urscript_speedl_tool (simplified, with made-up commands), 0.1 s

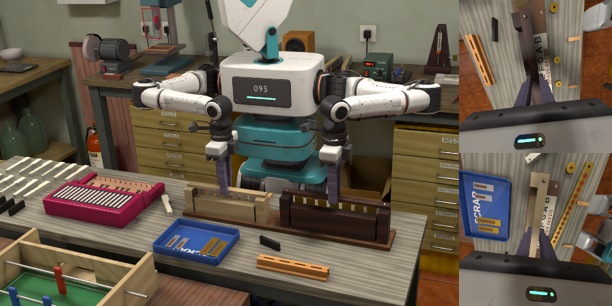R -72 804 1526, 0 100 0, 41 0 91, 19. L 232 781 1387, -1 100 0, 42 1 91, 19. Base. Camera 906, -3 41 91, 100 8 0

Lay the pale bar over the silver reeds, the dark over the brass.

right: speedl(in_tool([0.000, 0.000, 0.000, 0.00, 0.00, 0.00]), a=5)
right: rq_move(254)
left: speedl(in_tool([0.000, 0.000, 0.000, 0.00, 0.00, 0.00]), a=5)
left: rq_move(255)
set_base([0.000, 0.000, 0.00])
